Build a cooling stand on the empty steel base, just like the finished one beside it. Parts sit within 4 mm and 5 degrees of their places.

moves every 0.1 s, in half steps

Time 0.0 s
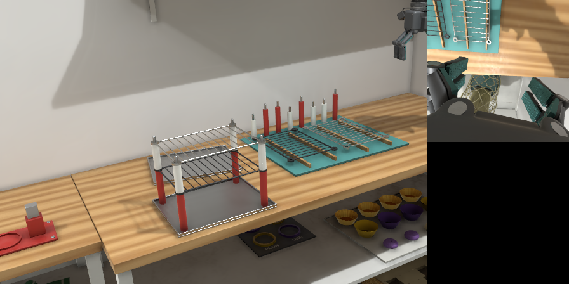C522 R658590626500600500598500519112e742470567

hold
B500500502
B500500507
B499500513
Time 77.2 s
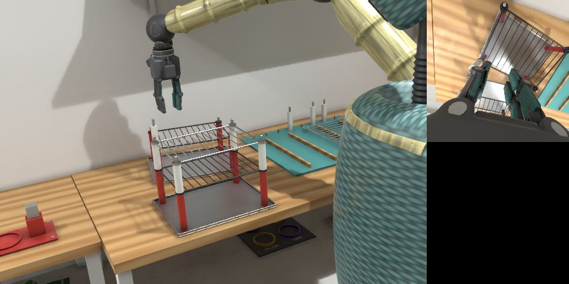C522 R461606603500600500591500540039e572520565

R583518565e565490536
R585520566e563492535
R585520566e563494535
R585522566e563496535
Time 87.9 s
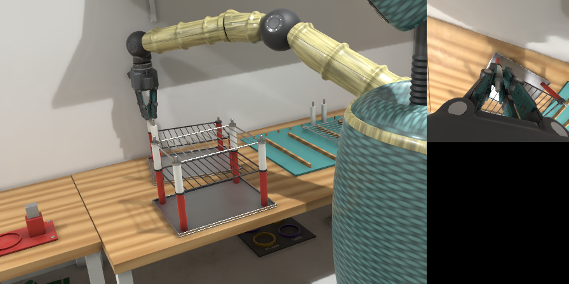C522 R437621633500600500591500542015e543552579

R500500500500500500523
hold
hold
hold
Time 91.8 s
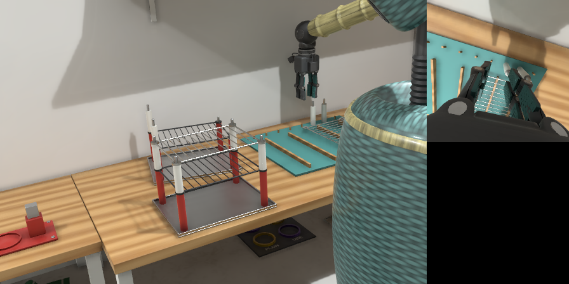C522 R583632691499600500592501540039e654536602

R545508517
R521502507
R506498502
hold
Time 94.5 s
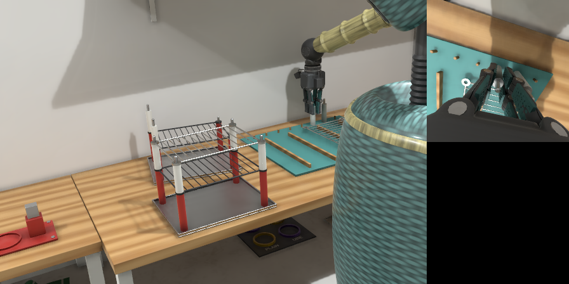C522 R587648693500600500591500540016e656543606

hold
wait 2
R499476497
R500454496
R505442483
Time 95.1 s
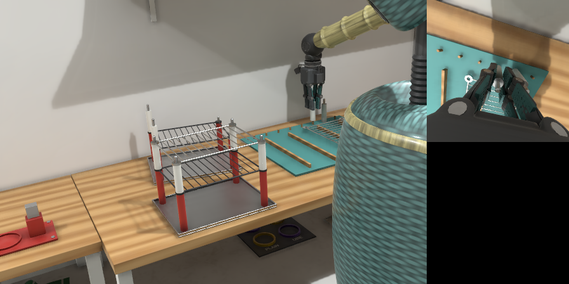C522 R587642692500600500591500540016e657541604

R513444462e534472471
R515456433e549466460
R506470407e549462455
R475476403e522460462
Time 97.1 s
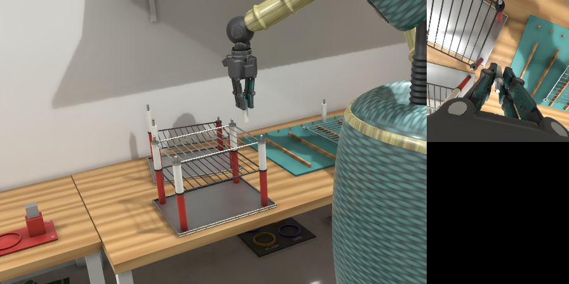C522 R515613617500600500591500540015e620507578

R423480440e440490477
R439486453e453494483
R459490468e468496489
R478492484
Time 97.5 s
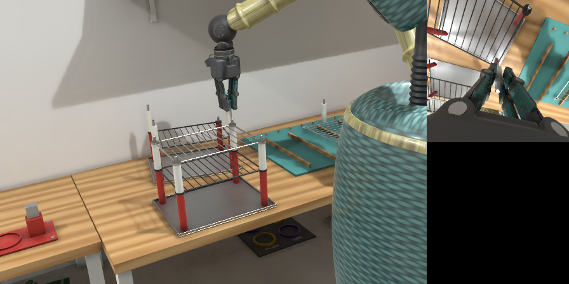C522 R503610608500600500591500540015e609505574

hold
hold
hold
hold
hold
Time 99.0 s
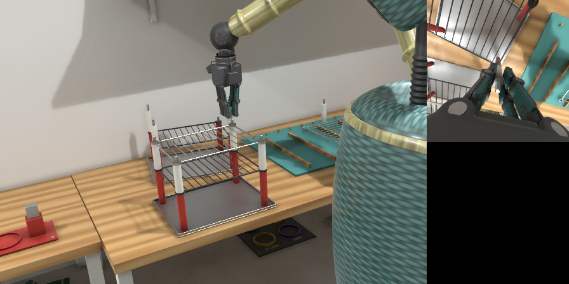C522 R504616605500600500591500540015e608505574

R500522500
R498522499
R499520497e494508508
R501512498e499506508
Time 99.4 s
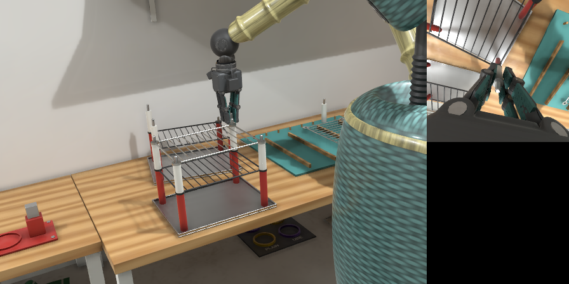C522 R504621605500600500592500540015e607507575

hold
hold
hold
R500502500500500500523
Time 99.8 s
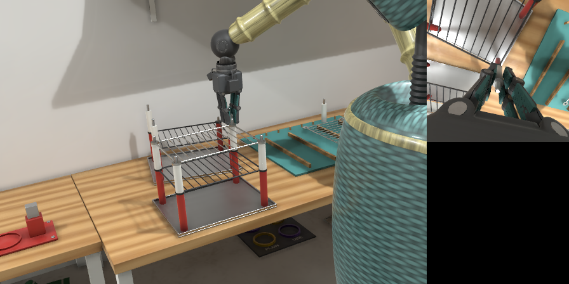C522 R504621605500600500591500540015e607507576

hold
hold
hold
hold
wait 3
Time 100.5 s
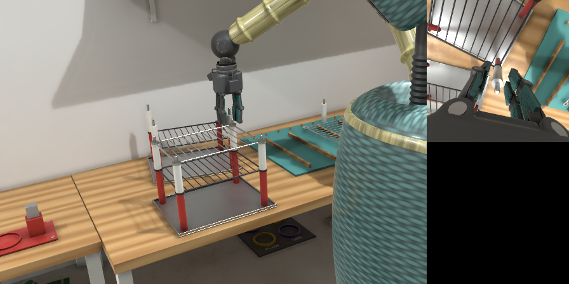C522 R505622605500600500591500540039e607507576

R498478499
R500454500
R507430505
R520420515e539488490
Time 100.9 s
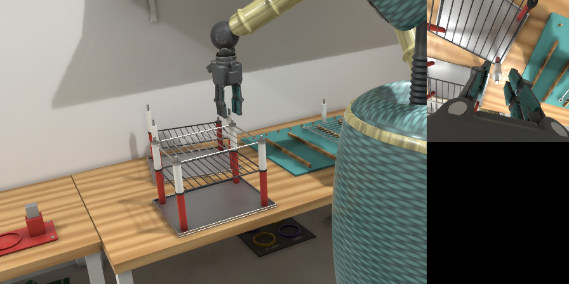C522 R505613606500600500591500540039e610505573

R542444539e552498504
R565482564e559510520
R575510575e559516529
R577520575e557520530
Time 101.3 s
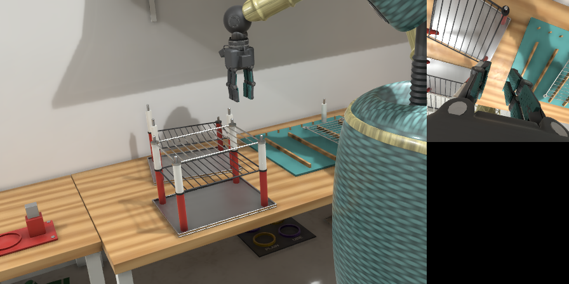C522 R517606618499600500591501540039e622506576

R576522573e556522527
R578522573e554524527
R577522575e552524526
R575522575e548524524
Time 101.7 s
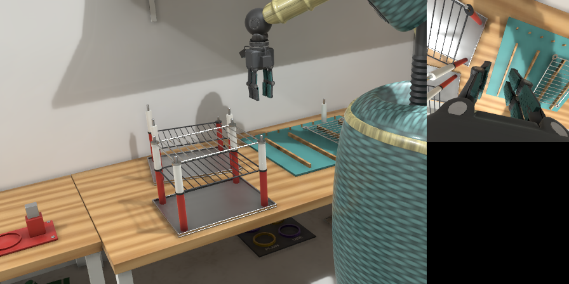C522 R534611634499600499591501540039e635511583

R574522572e546526524
R574522572e547528522
R576522573e545530521
R576522573e544530520
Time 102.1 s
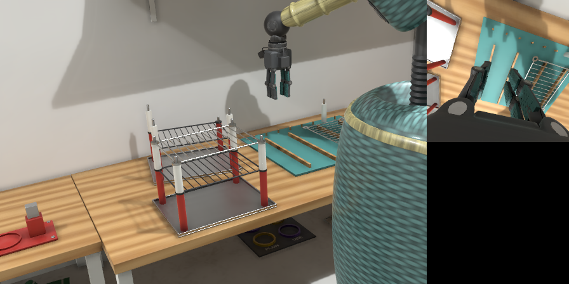C522 R551616650499600499591501540039e646518588

R574522572e541530521
R574522572e539532521
R576522573e537532520
R575522575e535534519
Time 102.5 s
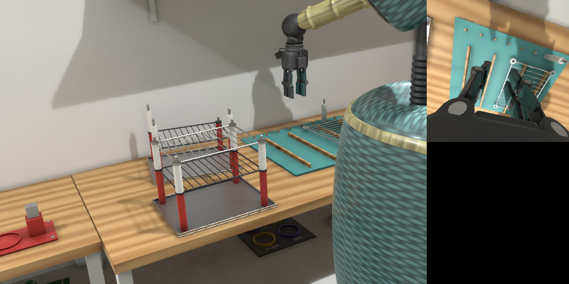C522 R568621666499600499591501540039e655525593

R574522572e531534519
R574522572e529536519
R576522573e526536520
R574522572e522536520
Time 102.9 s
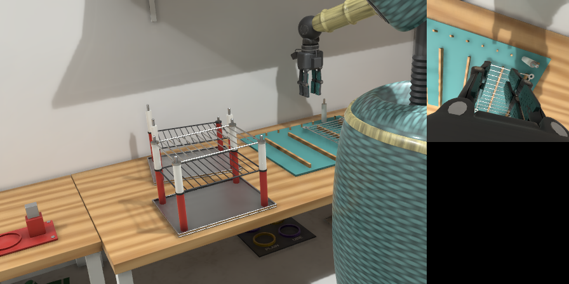C522 R585627683499600499591501540039e662533597

R571520569e518536518
R566518564e515534517
R553514550e509526515
R536510534e507516509
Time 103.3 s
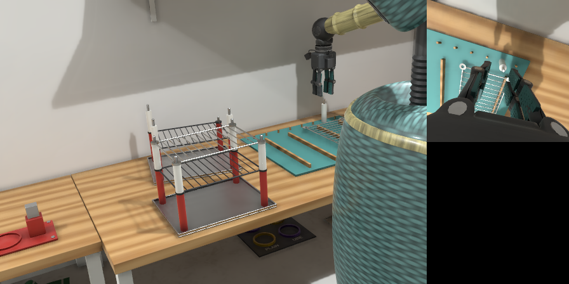C522 R599631696499600499591501540039e665541601

R515504515e502508505
hold
R497496497
hold
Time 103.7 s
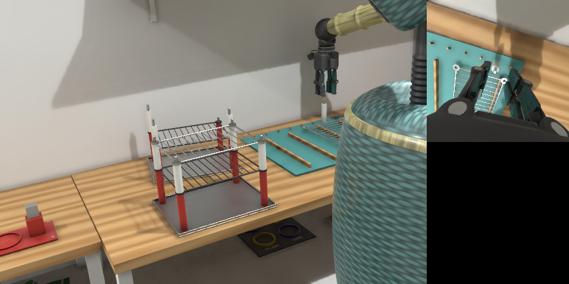C522 R601632699500600500591500540039e666542602

hold
hold
R493518497
R489538495
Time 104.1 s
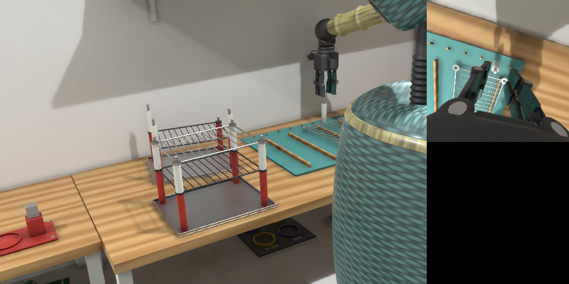C522 R601633698500600500591500540039e665542602

R491552496
R496558498
R498550499e500520511
R498534499e502518510
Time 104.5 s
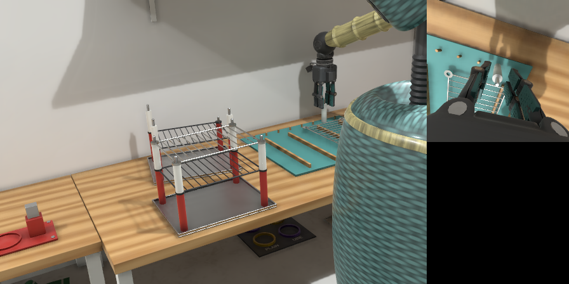C522 R600645698500600500591500540039e664546605

R499516497
hold
hold
R501498498500500500461
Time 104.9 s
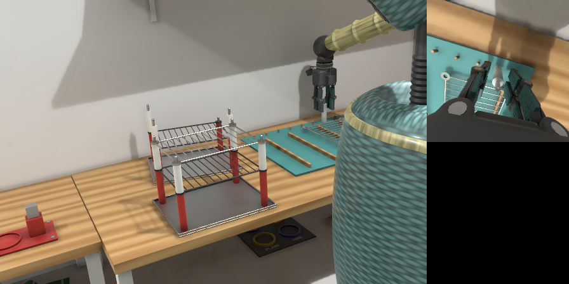C522 R599647698500600500591500540039e664547606

hold
hold
R498498499
hold
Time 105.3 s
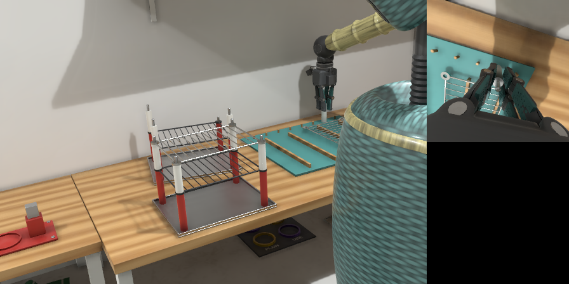C522 R600647698500600500591500540016e664547606

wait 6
R499498497
hold
hold
R498478499
R499458497
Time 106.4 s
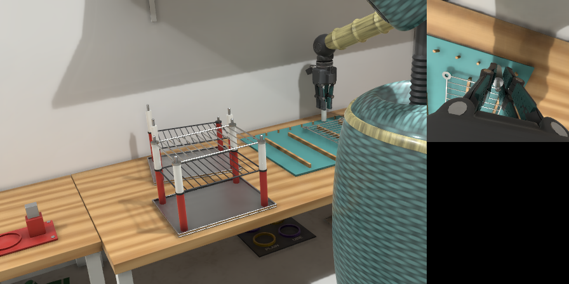C522 R599645698500600499591500540016e664546605

R504444486
R510442470e529474473
R511452442e546470463
R507468421e550468458
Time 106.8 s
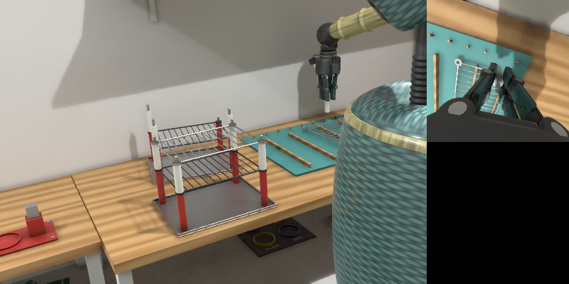C522 R602634689500600500591500540016e670540599

R475476420e520466467
R437476433e482466482
R410478452e451468497
R401478463e438472504
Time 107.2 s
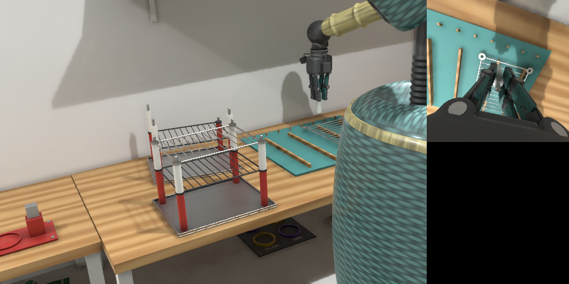C522 R587629677500600500591500540015e668533594

R400478469500500500500e434476507
R402480470e433478505
R401480472e434480503
R399478471e431484504
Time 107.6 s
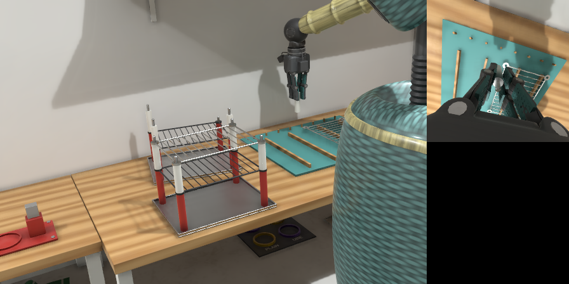C522 R566625670500600500591500540015e653528595

R400478469e430484501
R402480470e429484499
R402480470e429486499
R402478470e427488498
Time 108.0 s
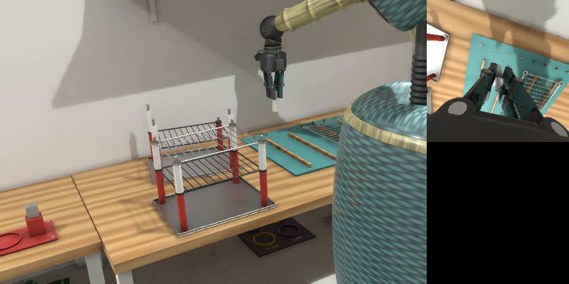C522 R544621664500600500591500540015e637524595

R402480470e426490495
R402480470e426494495
R402478470e425496493
R402478470e423498492
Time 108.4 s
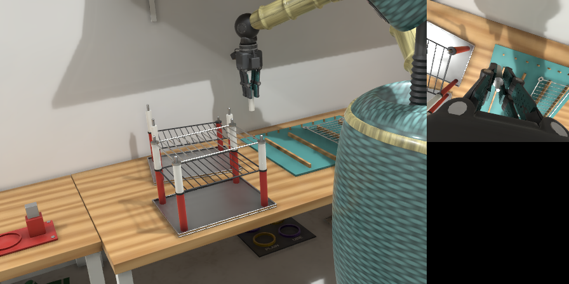C522 R523616658501600500591500540015e620522594

R400478469e424500490
R402480470e424502490
R407482472e427504489
R416484474e433506489
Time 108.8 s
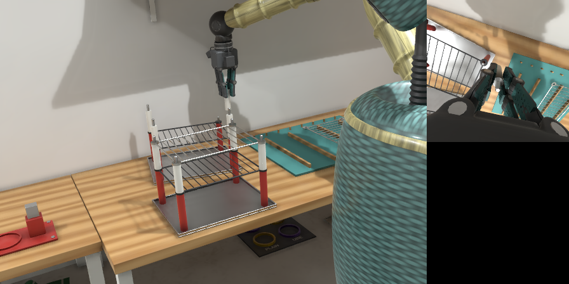C522 R502612652500600500591500540015e603523592

R435486479
R456490486
R479494493
hold
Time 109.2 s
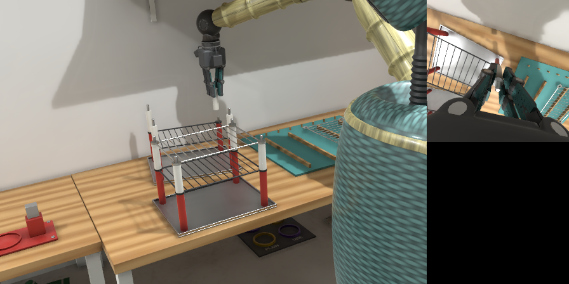C522 R494610649500600500592500540015e595524590

hold
hold
hold
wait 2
R502500501
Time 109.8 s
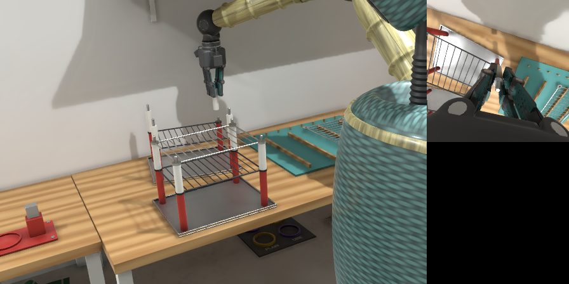C522 R494611649500600500591500540015e595524590

hold
hold
hold
R502512490
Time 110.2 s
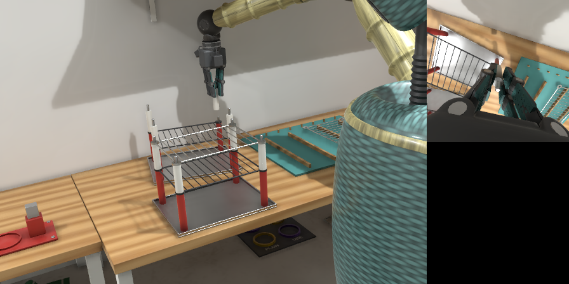C522 R494611649500600500592500540015e595524590

R505524483
R504526484
R501522492
R500522496
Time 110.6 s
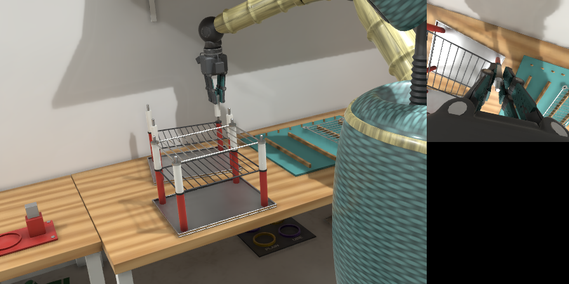C522 R495617647500600500592500540015e595523590

R499524497
R500522500
R500520500
R500512500
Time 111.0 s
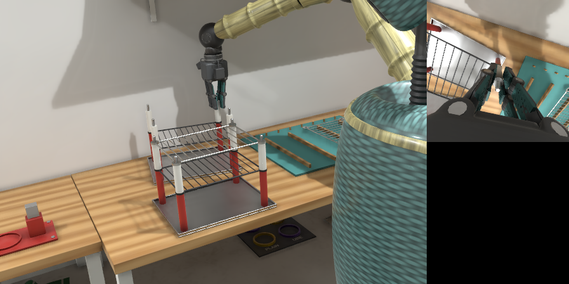C522 R495621647500600500591500540015e595525591

hold
hold
R500504500500500500523
hold
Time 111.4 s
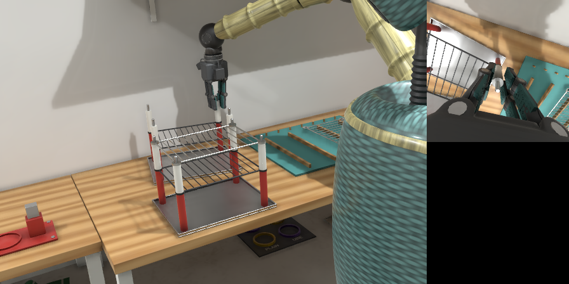C522 R495621647500600500591500540032e594525591

hold
hold
hold
hold
hold
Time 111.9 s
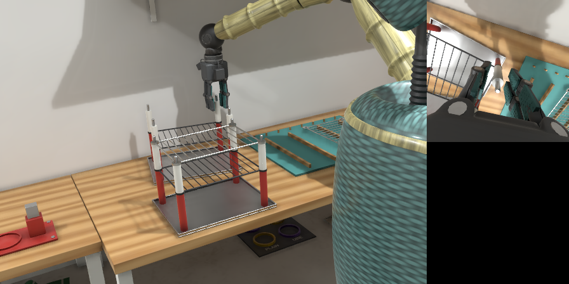C522 R495621647500600500591500540039e594525591

R500482500e506500500
R501460498e510494498
R507436499
R516424498500498500508
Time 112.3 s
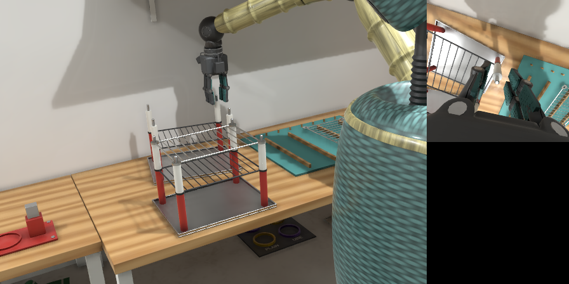C522 R495614647500600500591500540039e597523590

R534440501500486500500
R552468504500474500500
R569496507500468500500
R576512505498466499500e578504520
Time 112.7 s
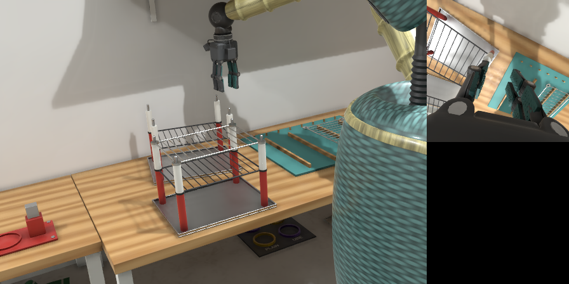C522 R506606648500600500584500555047e608519590

R574520505498466499500e580510522
R571526506500468500500e574512520
R568530504501470498500e567514517
R561528504501472498500
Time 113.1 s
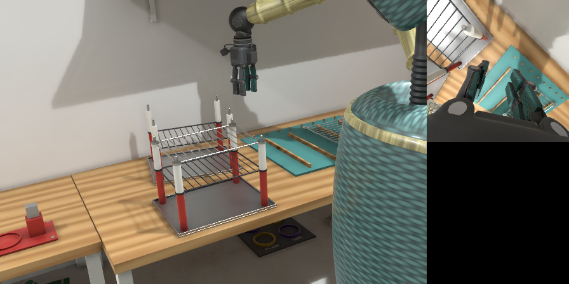C522 R522611649500600500568500574047e625522594

R547522502500478500500
R532516502500484500500
R515506500
hold
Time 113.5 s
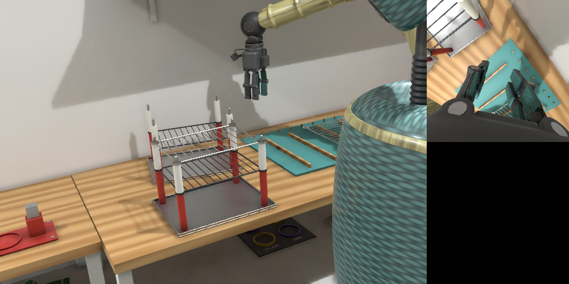C522 R530615650500600500558500582047e633524596

hold
hold
B500500499
B500500489
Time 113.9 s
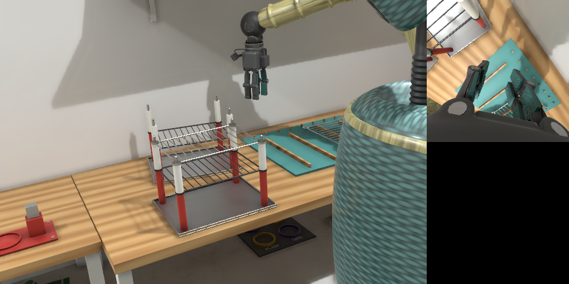C522 R530615649500600500558500581047e633524595

B500500472
R504498500 B500500458
R506498500 B500500455
B500500462
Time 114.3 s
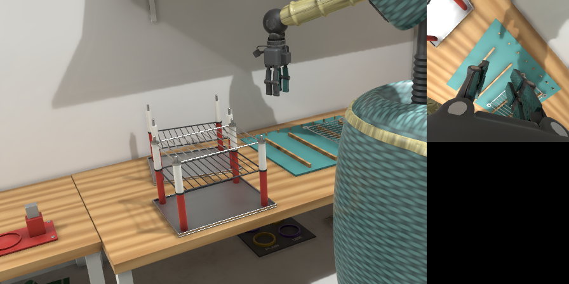C522 R553615656500600500567500575047e648524591

R496500498 B500500479
R494500498
R492500499
hold
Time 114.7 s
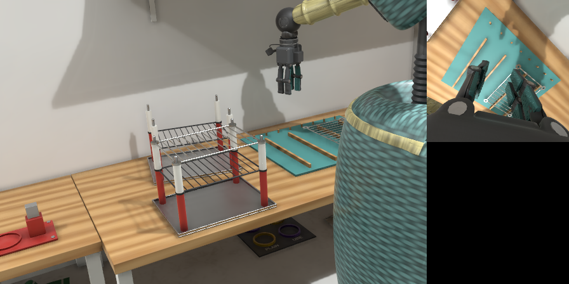C522 R559615657500600500569500572047e654524589

hold
R513506499500498500500
R525512497500492500500
R533514499500482500500
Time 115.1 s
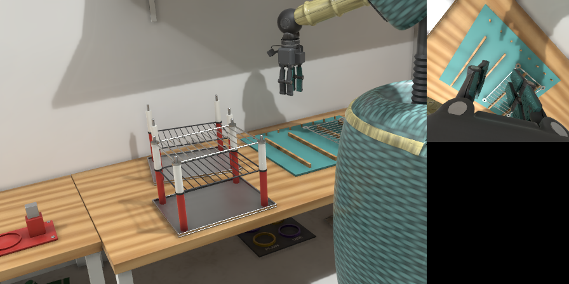C522 R562616657500600500567500574047e656524589

R536516497500472500500
R542522498500466500500
R548524498500464500500
R553524498500462500500e558532507
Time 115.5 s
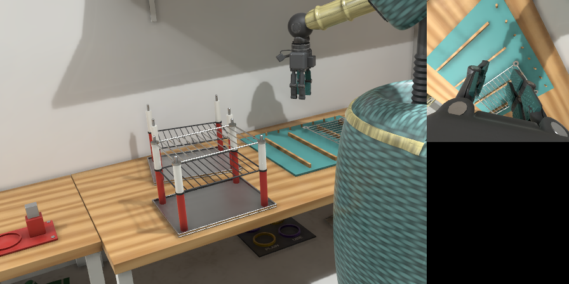C522 R571621657499600500548500588047e666529590

R555524497501462498500e559532505
R555526497501464498500e558532502
R554526496500464500500
R554526496500464500500
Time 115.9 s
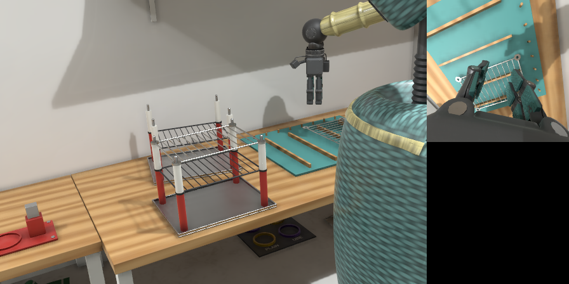C522 R583626656499600500521500598047e679536590

R555526497501464498500
R555526497501464498500
R554526496500464500500
R554526496500464500500e556542495
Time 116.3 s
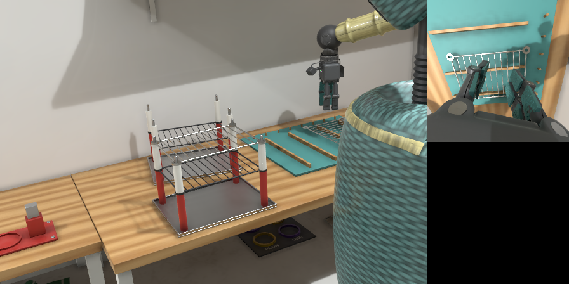C522 R596632656499600500493500600047e691543589

R555526499501464498500e554544496
R553526498499466497500
R546522498498468499500
R536516497500474500500
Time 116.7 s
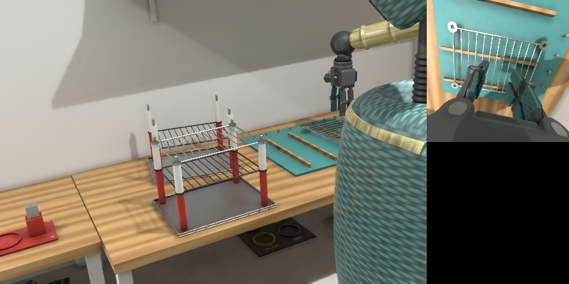C522 R607638656500600500467500595047e703552588

R525510497501484498500
R512506498501492498500
hold
hold
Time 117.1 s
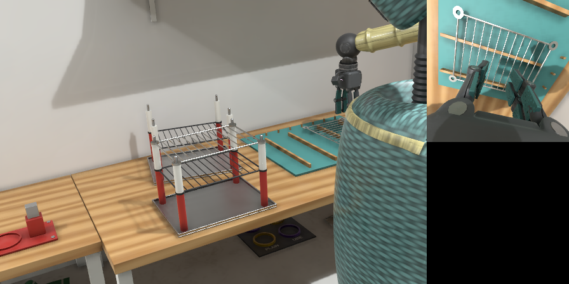C522 R610640655500600500460500592047e706555587

hold
R499518497
R499538497
R498552499e497520512
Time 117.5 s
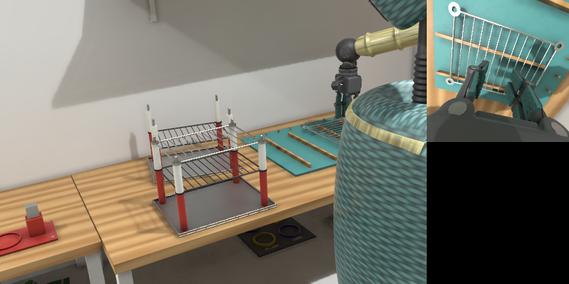C522 R610645655500600500460500592047e705555588

R498554499
R499548497
R498534499
R498526499500498500500
